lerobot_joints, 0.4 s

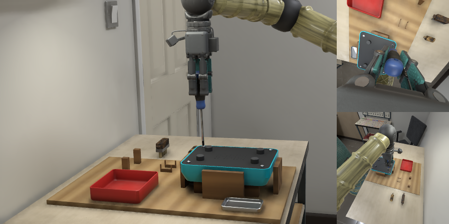R joints 116 33 86 102 -66 -95 -108, 679 -41 1104, 0 1 -100, -5 -100 -1, 30. Torso joints 530. Base. Camera 394 1362 1339, 25 -95 -20, -97 -25 -4
{"j1.pos": 115.7, "j2.pos": 33.2, "j3.pos": 86.4, "j4.pos": 102.1, "j5.pos": -66.5, "j6.pos": -95.5, "j7.pos": -107.9, "grip.pos": 27, "t1.pos": 529.6, "forward.pos": 0.0, "left.pos": 0.0, "turn_left.pos": 0.0}

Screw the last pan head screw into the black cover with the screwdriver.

{"j1.pos": 120.3, "j2.pos": 33.0, "j3.pos": 80.4, "j4.pos": 102.7, "j5.pos": -63.9, "j6.pos": -91.4, "j7.pos": -60.9, "grip.pos": 0, "t1.pos": 530.0, "forward.pos": 0.0, "left.pos": 0.2, "turn_left.pos": 0.0}
